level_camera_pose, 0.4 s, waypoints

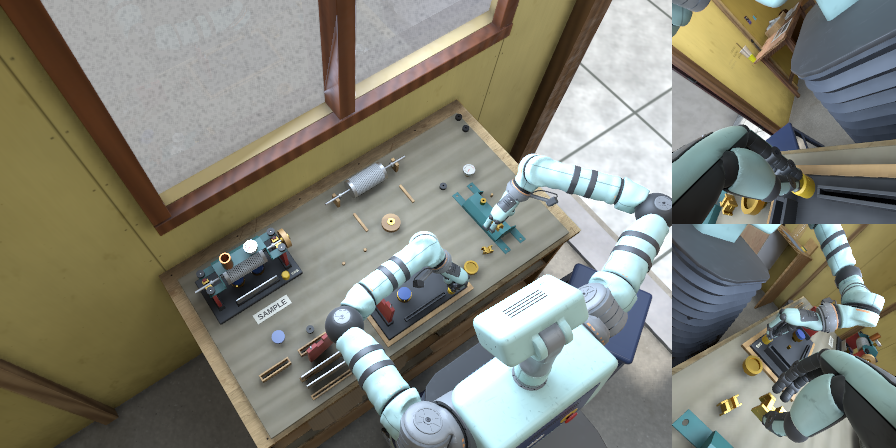R 399 1475 705, 0 100 0, -82 0 -58, 19, tips 13 24 104, 20 56 105, 6 56 104. L 280 1550 555, 1 100 -3, -97 1 23, 0, tips 12 -36 104, 20 -41 105, 5 -43 105. Base. Camera 1609, -2 90 44, 100 3 0
R600869426500600500418500442019t500500500i500500500m500500500 L570888389501600497403501523000t500500500i500500500m500500500 B500500500

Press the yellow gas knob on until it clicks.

L570891389501600497403502523000t501485495i498506497m500505497
